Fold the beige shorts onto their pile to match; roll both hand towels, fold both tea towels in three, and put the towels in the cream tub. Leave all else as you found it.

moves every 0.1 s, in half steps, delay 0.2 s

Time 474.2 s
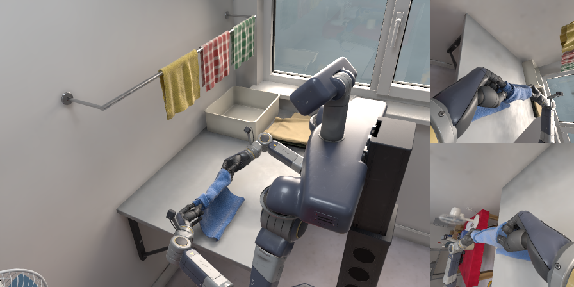C534 R493727531467506406414539532000t518546622i516558625m504553623r487551622l472554609e593740526 L467728486566506575571461441000t516452621i526445626m503446624r487451622l472449609e503726373

R474522515503500498500 L473520513496498500500
R477520516503500498500 L473522513497500502500
R477522516503500498500 L476522514497500502500
R477522516503502498500 L476522514497498502500
R477522516503502498500 L476522514
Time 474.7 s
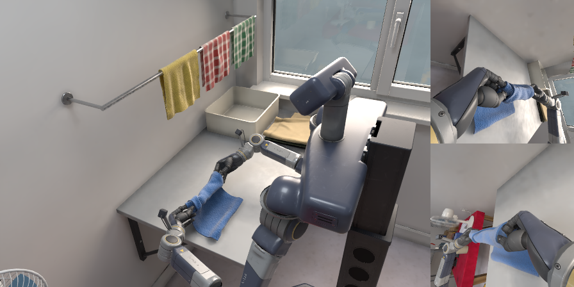C534 R485734536468509406415541533000t518546622i516558625m504553623r487551622l472554609e590737535 L459734490566510574571459443000t516452621i526445626m503446624r487451622l472449609e495725377

R477522516 L478522513498500504500
R478522513503500498500 L477522511
R478522513 L477522511497500502500
R479522515503500498500 L478522513
R479522515 L478522513497498502500
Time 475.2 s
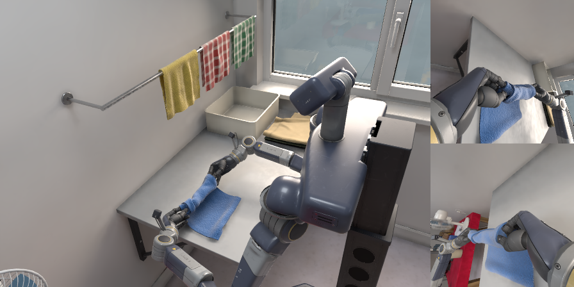C534 R478741540468513406416541535000t518546622i516558625m504553623r487551622l472554609e586735541 L452741494566513574572459444000t516452621i526445626m503446624r487451622l472449609e490724383

R480522514503502498500 L479522512
R480522514503502498500 L478522510497500502500
R480522514503500498500 L478522510497500502500
R479522512503500498500 L479522512497500502500
R485516511 L484518509
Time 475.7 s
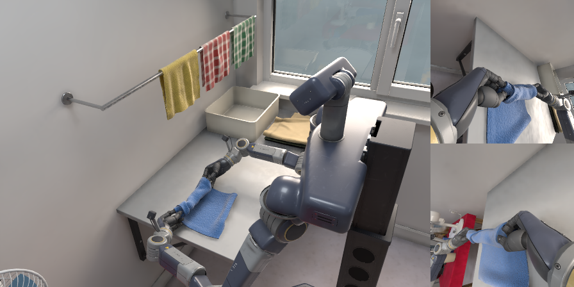C534 R472747544467516407417542536000t518546622i516558625m504553623r487551622l472554609e580732545 L445747498565516574572458445000t516452621i526445626m503446624r487451622l472449609e485723389

R494506506 L492508502
hold
hold
hold
R509502495 L509500495
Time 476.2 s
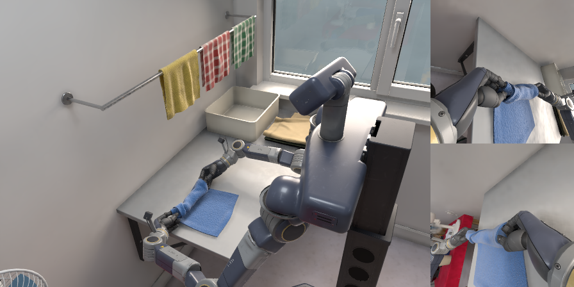C534 R468751546468517407417542537000t518546622i516558625m504553623r487551622l473553609e576730547 L441751500565517574572458446000t516452621i526445626m503446624r487451622l472449609e482723393

R516504491 L516502491
R516504491l499500500 L513504490
R512504493 L509504492
Rt500518490i504484494m500498499r500502500l498503501 Lt502484491i494514493m501505497r500497500l499498500
R504504500t498501499i504494498m500504501r500507500l498504500 Lt500501499i495504497m501498499r500492500l497490501
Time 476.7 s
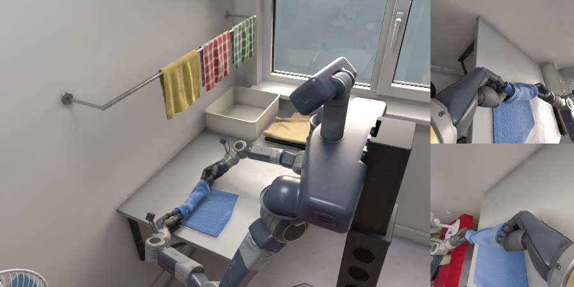C534 R470751545467518407417542537000t518546622i516558625m504553623r487551622l474553609e578731546 L444752499565517574573458446000t516452621i526445626m503446624r487451622l473449609e484724391

Rt496488502i503502500m500508502r500508500l497507500 L502502499t499514503i496495500m501493501r500491500l498489500
R500504500500500500500t495487502i501503500m500509502r500509500l497510501 Lt501517504i498495500m501493501r500492500
Rt496486502i501504500m500507502r500508500l497509501 L500504500500500500500t501518504i498496500m501495501r500494500
Rt498489502m500504501l496508500 Lt500508501r500496500l497494500
Rt499490501i501503500r500506501 Lm500499500l496493500
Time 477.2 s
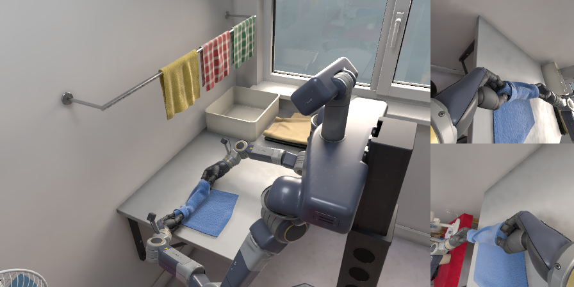C534 R471751544467518407417542537006t516538623i520559625m504560625r488558621l476558609e579731546 L444751499565518574573458446007t515462623i522440626m504440625r487442622l476442609e485724391

R502506499t500497501m499500500r500500501l494507500 Lt500501500l495492500
R503506501t500499500r500498500l493507501 L497506499l494491501
R502508503t501501500i500501500m500499500l494502501 L496506498l494492501
R504508507t501508498i499497499m500498499r500493500l496496501 L493508492l493493501
R506508510t502513496i499493498m500496498l496495501 L493508488
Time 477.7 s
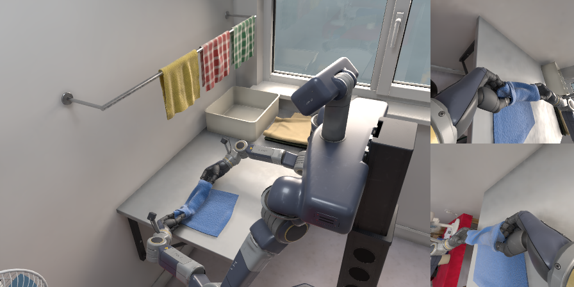C534 R471751544467519407417541538017t514530625i522562625m504562626r488563622l476564608e579731546 L444751499565519574573458446016t515469624i521438625m504438625r487438622l476437608e484723390

R510506513t502515495i499492498m500496498 L492508486t500500501l493496500
R512504514t501510497l496499500 L494506485l493498500
R511502515t500505499i500498499 L492506482t500499500i500500499
R511502515t500503500i500498500l496500500 L491506480i500501500m500501501l493498501
R511500515t500500501i500498500m500500501r500499500l496500500 L489504481m500501500l493499501
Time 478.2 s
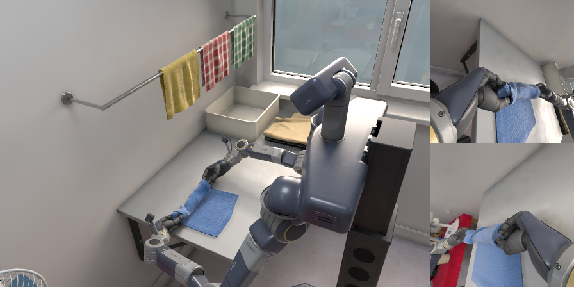C534 R472752547468518407417541537002t516541621i520558624m504558624r488557622l476558609e579731546 L443751496565519574573458446016t515469625i521438626m504438625r487438622l475433609e485723390

R512500516t500498501i500499500 L490502483
R513498518t500497501r500498500l497499500 L492498482l493500500
R514494520r500498500l497499501 L492494479l494500500
R515490521t499497501 L490492478l495500500
R516488520i500500501 L490488478l502502500
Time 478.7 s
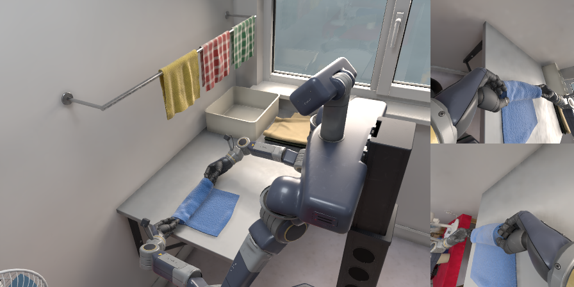C534 R475751552468518407417542537003t516540623i521558625m504558625r488555622l475557609e580730548 L440751492565518574573458446014t515468625i521439626m504439625r487438622l471434610e485723388

R516488520t500498501 L489486477l505502500
R515488521 L489488477l505502500
R510492513t500495501i500503500m500503501r500508500l500506500 L493494483
hold
Rl500506500
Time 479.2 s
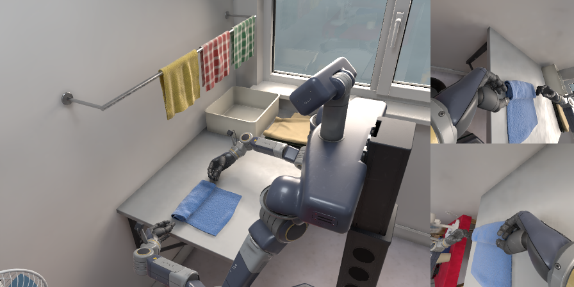C534 R479749558468518407417542537007t515537624i521558625m504558625r488554622l473556610e581728550 L436749485565518574573458446014t515468625i521439625m504439625r487438622l471436610e485721386

Rl500504500 L503498501
R503494498m500501500 L503494498
R512472500492498498500 L510468490502502492500
R522448499485496495500 L517442481503504485500
R524438498483494494500 L519434477503506482500
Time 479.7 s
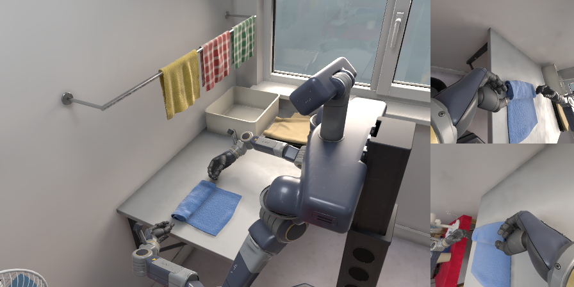C534 R479748559468518407417542537014t515532625i521561625m504561626r488562622l473564610e581728550 L436748485565518574573458446014t515468625i521439625m504439625r487438622l472436610e485721385

R523442496482494492500 L520438479502506480500
R521450497483494494500 L517444481502506480500
R519458496481494495500 L516452484503506482500
R515466494481494495500 L517460486505506481500
R514472492481496490500 L518466487501504478500
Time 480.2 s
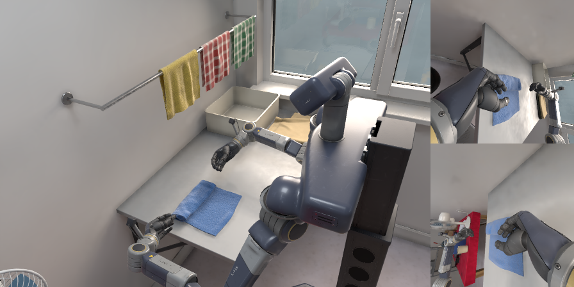C534 R485733558473505404419552526014t515532625i521561625m504562625r488562622l473564610e584725554 L441732479570504571562447442014t515468625i521439625m504439625r487438622l472436610e484717379

R513482490477500476500 L518474487489498465500
R512488489471504461500 L518482487476494451500
R509492488468508454500 L517486490472494447500e485464479
R508494486469508451500 L517488490471494445500
R507494484470506453500 L517488490471492445500
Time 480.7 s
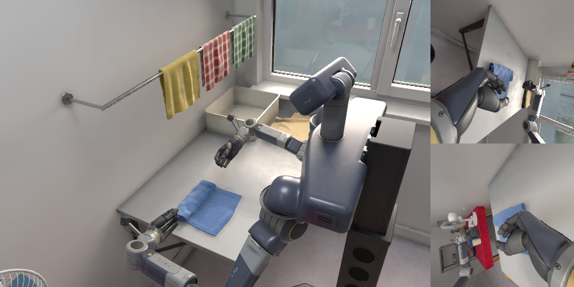C534 R488726556472488405430571511014t515532625i521561625m504562625r488562622l473564610e585724556 L445723476569488572543427447014t515468625i521439625m504439625r487438622l472436610e484714375

R506494483468506454500 L518488492471492445500
R506492483467506452500 L518488492470492444500
R507492484469506451500 L517488490470494444500
R507492484470506453500 L517488490469494446500
R507492484468506454500 L517486490469494446500
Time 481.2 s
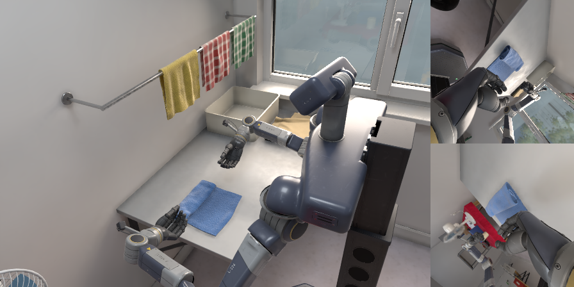C534 R489724552457477413471595489014t515532625i521561625m504562626r488562622l473564610e586721558 L449719474553477582499404473014t515468625i521439625m504439625r487438622l472436610e480705371

R507490484467504452500 L517484490471494445500
R507490484469504451500 L518484492471496445500
R507492484470504453500 L518484492471496445500e484470500
R508490486468504454500 L518484492471494445500
R508488486467506452500 L517484490471494445500
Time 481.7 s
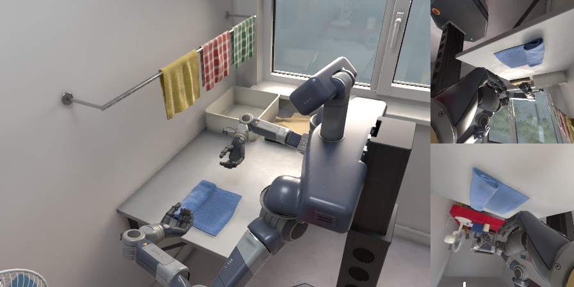C534 R490721548441477423514591461014t515532625i521561625m504562626r488562622l473564610e585718561 L453715472535479591450414499014t515468625i521439625m504439625r487438622l472436610e477697369

R507488484469504451500 L517482490471496445500
R507490484470502453500 L517482493470496444500
R507490484468504454500 L517484493470496444500
R507488484467504452500 L516482491471496445500
R508488486467502452500 L516482491471498445500e494482501
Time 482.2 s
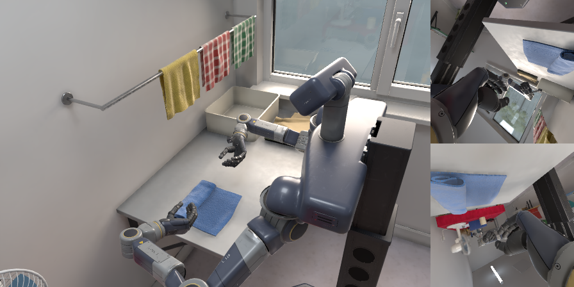C534 R491719545429486431549561437014t515532625i521561625m504562625r488562622l473564610e583716563 L457711470522491597412454515014t515468625i521439625m504439625r487438622l472436610e474691369

R506488487468502454500 L516482491471498445500
R505488485470504453500 L517482493471496445500
R505488485469504451500 L517482493471496445500
R506488487467502452500 L516482491471498445500
R506488487468502454500 L516482491471498445500e500484493
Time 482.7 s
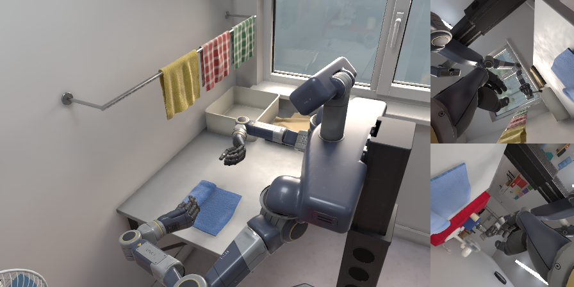C534 R492717541423501436564512424014t515532625i521561625m504562626r488562622l473564610e583715563 L460707468518509598402510517014t515468625i521439625m504439625r487438622l472436610e474687368

R506488487468502454500 L517480493470498444500
R508486486468502454500 L517480493470498444500
R508486486470500453500 L517480490471498445500
R506486487469500451500 L516480491471498445500
R505488488467502452500 L514482492471500445500e506476487
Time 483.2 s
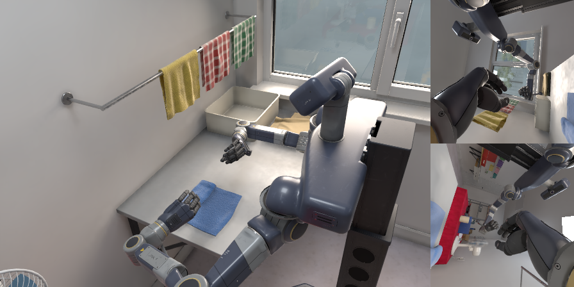C534 R494714538426517435555460427014t515532625i521561625m504562625r488562622l473564610e584716562 L465703466526526593422563504014t515468625i521439625m504439625r487438622l472436610e475683365

R502492487467502452500 L511488496471500445500e504478491
R498494489468500454500t500497500i500504500m500503500r500503500l500503500 L506492499472498447500t500501500i500499500m500499500r500499500l500499500e501478495
R493498492468498461500t500492500i500508500m500508500r500508500l500507500 L502494499478498457500e503484494
R485502495467498466500t500497500i500503500m500503500r500503500l500503500 L501498497483498471500t500502500i500498500m500498500r500498500l500498500
R477506497467498466500t500491500i500508500m500509500r500509500l500509500 L501500497486496476500
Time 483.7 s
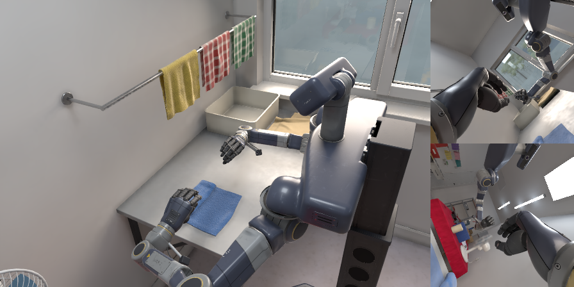C534 R495712534437529428526421445015t515532625i521562625m504562625r488563622l473565610e588718561 L468699464541534585465592481014t515468625i521439625m504439625r487438622l472436610e477677362

R472508500468496468500t500497500i500502500m500502500r500503500l500503500 L499500498486496476500t500502500i500498500m500498500r500498500l500498500
R469510502468498468500t500489500i500510500m500510500r500510500l500510500 L498500497486496476500i500498500
R468510500470502469500t500498500i500502500m500502500r500501500l500501499 L498500497486496476500t500502500i500498500m500498500r500498500l500498500
R468510497485522470500t500491500i500509500m500509500r500509500l500509499e526508489 L495500496486496476500
R471512494502544467500t500498500i500502500m500502500r500502500l500502500e567510484 L495500496486496476500t500502500i500498500m500498500r500498500l500498500
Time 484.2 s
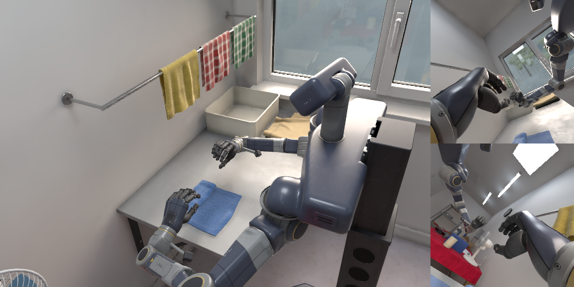C534 R488713533448524418497403474034t515522625i521571625m504572626r488573622l473574610e583720560 L468699463547534581491594466019t515470625i521436625m504436625r487435622l472433610e478675360

R474512494510554466500t500490500i500510500m500509500r500510500l500510500 L495500496486496476500
R471514494510556466500t500498500i500502500m500502500r500502500l500502500 L494502494486496476500t500502500i500498500m500498500r500498500l500498500
R464516493510556466500t500491500i500509500m500509500r500509500l500508499 L490502494486496476500
R461520493510556466500t500497500i500502500m500503500r500502500l500502500 L488504495486498476500t500502500i500498500m500498500r500498500l500498500
R462520494510554469500t500492500i500508500m500508500r500508499l500505500 L486504496486498476500
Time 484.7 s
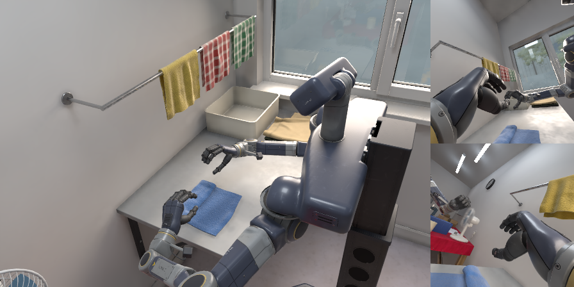C534 R478718533431540440459410486054t515512625i521582626m504581626r488582622l473585609e597722556 L466700462553533578515587454024t515473625i521434625m504434625r487433622l472431610e480671358

R463520496511550471500t500497500i500502500m500502500r500502499e500480521 L487504498485496479500e494478506
R460522495510548473500t500494500i500506500m500506500r500506500l500503499e439404582 L487504498486496480500t501502500i500498500m500498500r500499500l500498500
R449522495511558471500l500504499e401402588 L486506496488496479500r500499500
R445534497512562465500t500495500i500505500m500504500r500504500l500505498e365424558 L482508497487496478500t500502500i500498500m500498500r500498500l500498500
R445546493513558458500r500502500l499505498e343454520 L479508496487498478500
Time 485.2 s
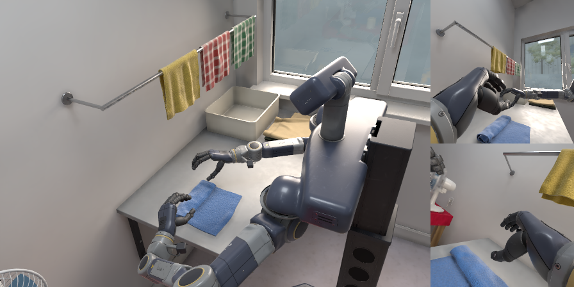C534 R467725532427564476433425504068t515505625i521588626m504588626r488589621l473590609e597712564 L462701461558531576534575443029t515475624i521431626m504431625r487431622l472429610e479666359

R444542491512554461500t500497500i500503500m500503500r500503500l499504498e338482483 L477510497486498476500t500502500i500498500m500498500r500498500l500498500
R440542493511556463500e338500453 L476510498486496476500
R454534492509544472500e369500446 L481506499489496481500e496498505
R480516493505522485500 L490504499494498490500e498506501
hold
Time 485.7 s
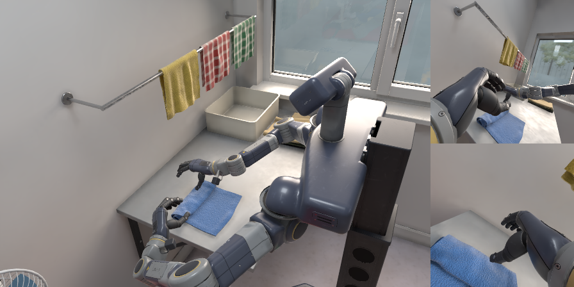C534 R451736533451586518423448538080t515499625i521594626m504594626r488594622l473592608e556701566 L456704460562526574552557436034t515477624i521428626m504428625r487428622l473426610e477662361

hold
R504500500
hold
hold
R502502499
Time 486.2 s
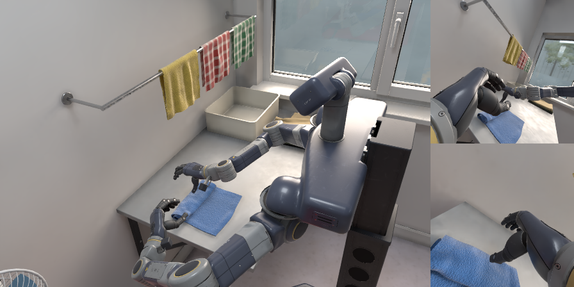C534 R449738532459588524424452545080t515499625i521594626m504594626r488595622l473592608e549701562 L454704460563525574555553435035t515478624i521428626m504428625r487428622l473426610e477663361

hold
hold
hold
Rt504502500i500502499
Rt530519500i501512496m500509500r500503500l499504498
Rt553545488i503527490m500523499r499512498l497509496
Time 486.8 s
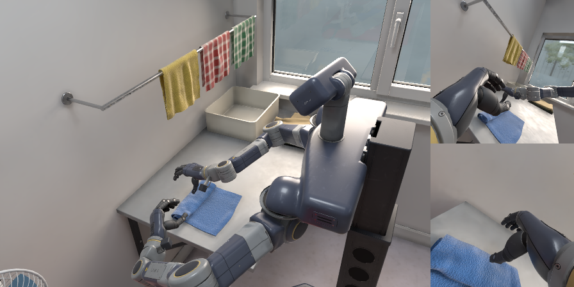C534 R449739532459588524424452544080t515499625i521594626m504594626r488595622l473592608e548701562 L454704460563525574555553435035t515478624i521428626m504428625r487428622l473426610e477663361

Rt552569469i505537481m501543488r497530491l493518491
Rt521579455i504531481m501546478r496537484l490524484
Rt491562460i503518486m501532480r497530484l490523481
Rt481535477i501507493m500514489r498516489
Rt486513493i501505494m500505495r499510491
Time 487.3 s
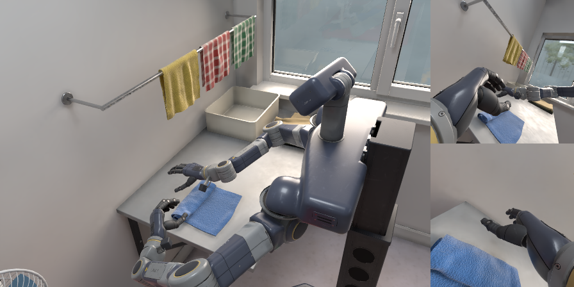C534 R449739532459588524424452544052t578568597i525632608m504637615r485624614l467607600e548701562 L454704460563525574555553435035t515478624i521428626m504428625r487428622l473426610e477663361

Rt493504499i501505494r499507493
R502514503t495502500
R501546506t497501501i500502498m500501499
R502568508501500502500t499501499
R503572510e509528488
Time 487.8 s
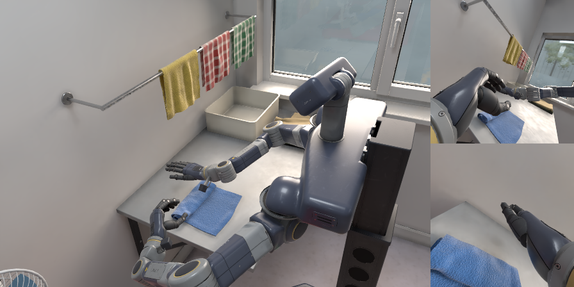C534 R449740532459588524424452544030t557603575i527643597m504653603r483645598l461620589e549702562 L454704460563525574555553435035t515478624i521428626m504428625r487428622l473426610e477663361

R505566509501500502500e506522490
R503556505502500503500l499502497e505522488
R503548505
R502540503501500502500
R504534502
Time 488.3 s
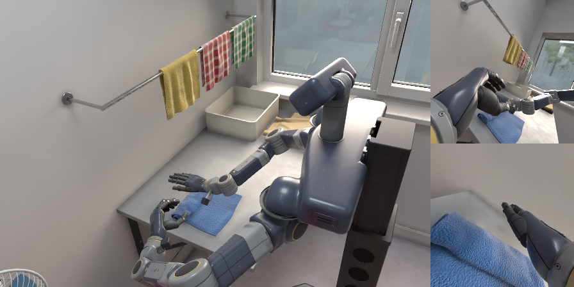C534 R449759535458587525425451544030t556604574i527644597m504654602r482645597l461620589e551710559 L454704460563525574555553435035t515478624i521428626m504428625r487428622l473426610e477663361

R504528502
R504522502
R503516501
R503510501
hold
